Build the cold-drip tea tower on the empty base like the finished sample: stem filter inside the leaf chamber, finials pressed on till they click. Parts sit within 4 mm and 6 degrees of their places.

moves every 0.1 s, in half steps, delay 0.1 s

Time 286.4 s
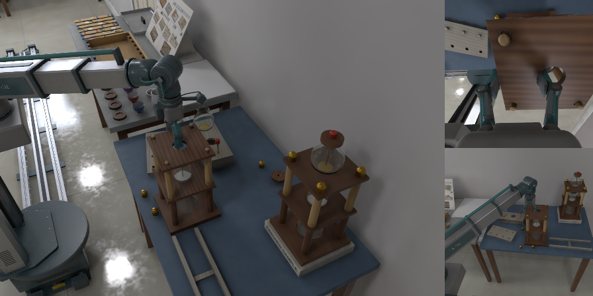C542 R461683468500600500542500409061e438631475

hold
hold
hold
hold
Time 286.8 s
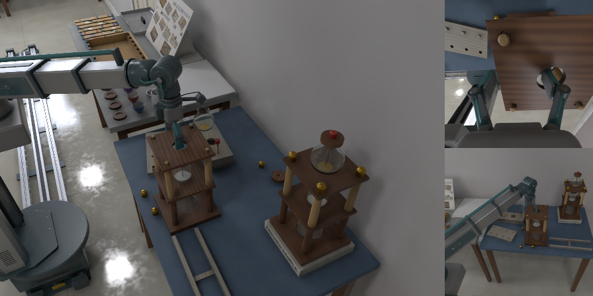C542 R461683468500600500542500409076e437632475

R500486500
R500464502
R492446513500506502500
R477442536500514502500
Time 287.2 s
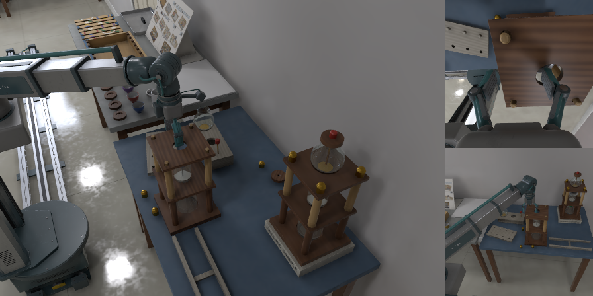C542 R461679468500600500542500409076e437627475

R457454561500524500500
R436470581499532496500
R422498583501538494500
R412530570503538491500
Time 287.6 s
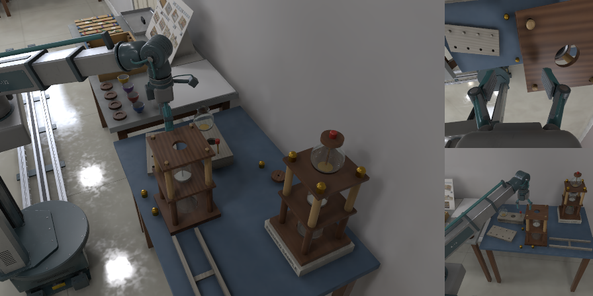C542 R451673480502600499526499403076e427623486

R410562546502536490500
R416588521502532488500
R425604497502530486500
R436614481502530486500
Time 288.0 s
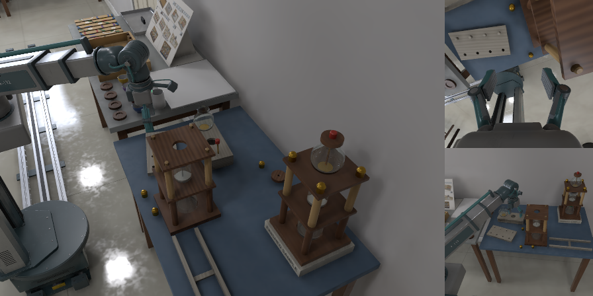C542 R437686485509600500506499400076e408635491

R449620469500530486500
R460622462500532488500
R471624454498532490500
R480624450498534490500
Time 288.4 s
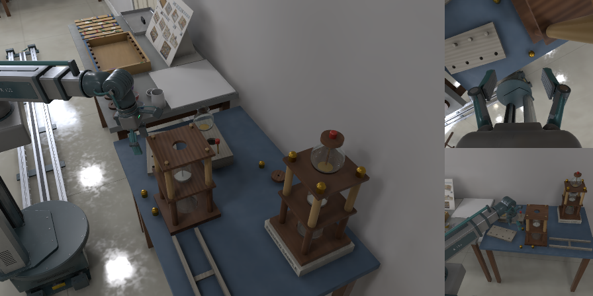C542 R429706479516599498488500401076e397653487

R486626451499532492500
R491628455499530494500
R496620462497524496500
R498606474497518496500
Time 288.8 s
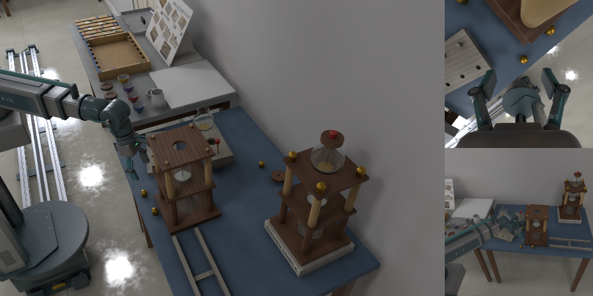C542 R428728471519598494470500405076e393671483

R500578484
R499546494
R500518498500502500500
hold
